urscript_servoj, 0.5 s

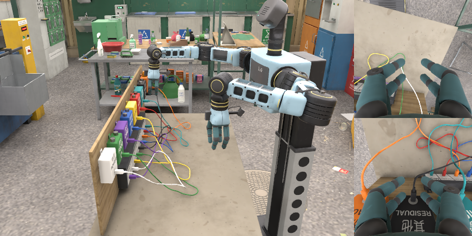R joints 88 57 -82 73 -95 92 115, 559 -399 1074, 6 -1 -100, 17 99 0, 31, tips 19 -23 131, 19 24 131, -19 24 131, -19 -23 131. L joints 110 80 -100 119 -83 96 130, 402 330 1115, 2 0 -100, 0 100 0, 30, tips 19 23 131, 19 -23 131, -19 -23 131, -19 24 131. Torso joints 785. Base. Camera 709 1304 1657, -15 -90 -40, -99 17 -1
servoj([1.5284, 0.9945, -1.4328, 1.2691, -1.6516, 1.6007, 2.0088]) # right
rq_move(185) # right
set_thumb([0.019, -0.023, 0.131]) # right
set_index([0.019, 0.024, 0.131]) # right
set_middle([-0.019, 0.024, 0.131]) # right
set_ring([-0.019, -0.023, 0.131]) # right
servoj([1.9227, 1.3897, -1.7393, 2.0807, -1.4464, 1.6758, 2.2611]) # left
rq_move(186) # left
set_thumb([0.019, 0.023, 0.131]) # left
set_index([0.019, -0.023, 0.131]) # left
set_middle([-0.019, -0.023, 0.131]) # left
set_ring([-0.019, 0.024, 0.131]) # left
set_torso([0.785])
set_base([0.000, 0.000, 0.0000])

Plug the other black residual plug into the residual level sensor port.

servoj([1.5695, 1.2099, -1.3779, 1.7022, -1.5735, 1.7214, 2.1625]) # right
set_thumb([0.019, -0.024, 0.131]) # right
set_ring([-0.019, -0.024, 0.131]) # right
set_thumb([0.019, 0.024, 0.131]) # left
set_ring([-0.019, 0.024, 0.132]) # left
set_base([0.000, 0.000, -0.0005])
